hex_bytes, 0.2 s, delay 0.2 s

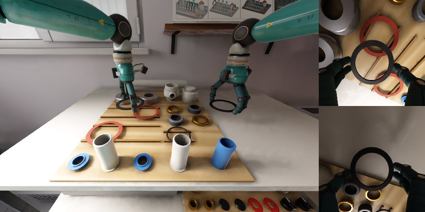R 261 205 377, 1 100 -1, 40 -2 -91, 96, tips 0 -57 145, 12 56 146, -12 56 146. L -118 197 377, -1 100 1, 47 1 -88, 94, tips 0 57 145, 12 -55 146, -12 -55 146. Base. Head 0 30. Camera 269, 0 50 87, 100 0 0

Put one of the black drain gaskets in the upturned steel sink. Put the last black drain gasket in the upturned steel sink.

8008008008008008003F080080080080080080080080080080080080080080080042F80080080080080080080080080080073B800800800
